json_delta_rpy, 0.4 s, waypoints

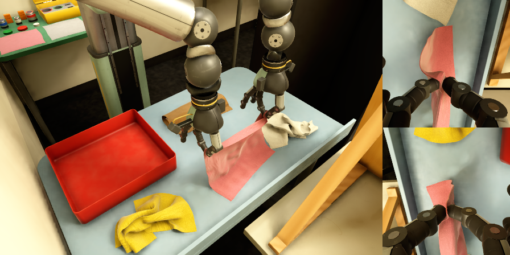R 645 -81 187, 11 0 -99, -99 0 -11, 0, tips 0 -9 144, 23 77 145, 0 8 146, -23 78 145. L 647 148 192, 11 0 -99, 99 1 11, 0, tips 0 4 145, 23 -77 145, 0 -11 149, -23 -78 145. Base. Camera 984 -375 714, -58 41 -70, 60 80 -2

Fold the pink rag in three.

{"right": {"position": {"x": -0.5, "y": -0.1, "z": 0.3}, "rotation": {"roll": 0.0, "pitch": 0.1, "yaw": 0.0}, "thumb": {"thumb_x": 0.0, "thumb_y": 8.8, "thumb_z": -4.1}, "index": {"index_x": 0.0, "index_y": 0.8, "index_z": -0.4}, "middle": {"middle_x": 0.0, "middle_y": -13.1, "middle_z": -6.1}, "ring": {"ring_x": 0.0, "ring_y": 0.1, "ring_z": -0.1}}, "left": {"position": {"x": 0.5, "y": 0.4, "z": 0.1}, "thumb": {"thumb_x": 0.0, "thumb_y": -10.2, "thumb_z": -4.9}, "index": {"index_x": 0.0, "index_y": 0.1, "index_z": 0.0}, "middle": {"middle_x": 0.0, "middle_y": 20.4, "middle_z": -9.7}, "ring": {"ring_x": 0.0, "ring_y": 0.3, "ring_z": 0.1}}, "base": {"forward": 0.1, "left": -0.1, "turn_left": 0.0}}
